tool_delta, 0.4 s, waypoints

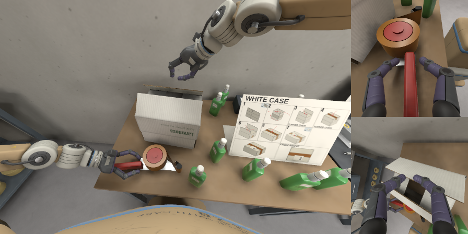R 6 240 433, -49 76 42, 87 48 14, 16, tips 0 -17 146, 0 16 147. L -170 531 190, 81 59 9, 10 0 -99, 44, tips 0 30 146, 0 -31 147. Base. Head 4 48. Camera 565, 0 75 67, 100 0 0

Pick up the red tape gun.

R500500500500500500501t500501500i500501501 L500500500500500500482t500490500i500510500 B500500500
